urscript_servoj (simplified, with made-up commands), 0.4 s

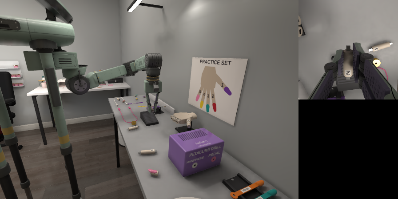R joints -5 101 77 110 75 99 9, 507 -349 130, 0 1 -100, -90 44 0, 16. Torso joints 618. Base. Camera 77 -890 397, 58 76 -30, 80 -60 1
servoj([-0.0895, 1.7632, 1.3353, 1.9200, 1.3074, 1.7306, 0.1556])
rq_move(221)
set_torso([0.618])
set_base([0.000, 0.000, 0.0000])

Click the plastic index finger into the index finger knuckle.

servoj([0.1351, 1.7611, 1.3849, 1.7315, 1.3552, 1.7168, 0.8562])
rq_move(255)
set_base([0.000, 0.000, 0.0004])
